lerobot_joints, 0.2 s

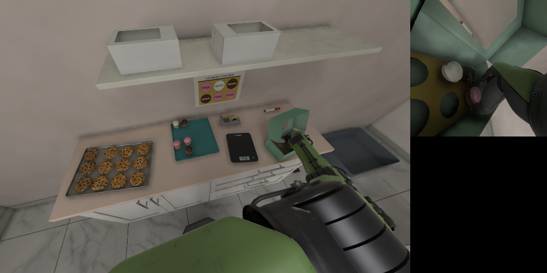R joints 4 49 49 -32 37, 374 -720 50, -17 -44 -88, 78 -61 15, 38, tips 15 9 124, 15 81 126, 6 43 73, -10 40 66. Torso joints 918. Base. Camera 119 -26 765, 56 -20 -80, -34 -94 0
{"j1.pos": 3.7, "j2.pos": 48.5, "j3.pos": 48.7, "j4.pos": -31.6, "j5.pos": 36.7, "grip.pos": 40, "thumb_x.pos": 15.3, "thumb_y.pos": 9.0, "thumb_z.pos": 124.5, "index_x.pos": 15.1, "index_y.pos": 81.1, "index_z.pos": 125.7, "middle_x.pos": 6.2, "middle_y.pos": 43.3, "middle_z.pos": 73.1, "ring_x.pos": -9.9, "ring_y.pos": 40.2, "ring_z.pos": 65.5, "t1.pos": 918.5, "forward.pos": 0.0, "left.pos": 0.0, "turn_left.pos": 0.0}

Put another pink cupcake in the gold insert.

{"j1.pos": -2.2, "j2.pos": 51.7, "j3.pos": 59.4, "j4.pos": -39.0, "j5.pos": 45.9, "grip.pos": 37, "thumb_x.pos": 15.3, "thumb_y.pos": 11.7, "thumb_z.pos": 124.5, "index_x.pos": 15.2, "index_y.pos": 81.3, "index_z.pos": 125.7, "middle_x.pos": 6.2, "middle_y.pos": 43.3, "middle_z.pos": 74.4, "ring_x.pos": -9.9, "ring_y.pos": 40.3, "ring_z.pos": 66.0, "t1.pos": 918.5, "forward.pos": 0.0, "left.pos": 0.0, "turn_left.pos": 0.0}
